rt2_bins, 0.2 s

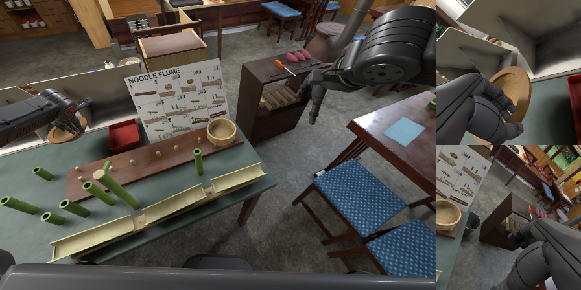R 467 -207 351, 0 0 -100, 100 0 0, 81, tips 13 -10 103, 18 89 104, 3 90 105, -11 90 102, -24 88 86. L 568 560 130, 1 0 -100, -49 -87 0, 11, tips 14 -25 104, 17 -50 106, 4 -47 105, -10 -45 103, -24 -75 92. Base. Camera 128 3 630, 60 2 -80, 3 -100 0

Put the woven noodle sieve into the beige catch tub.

0 128 128 128 128 128 128 0 128 128 128 128 128 128 128 128 128 128 128 128 128 128 128 123 97 148 128 129 107 255 128 128 128 128 128 128 128 128 128 128 128 128 128 128 128 128 128 128
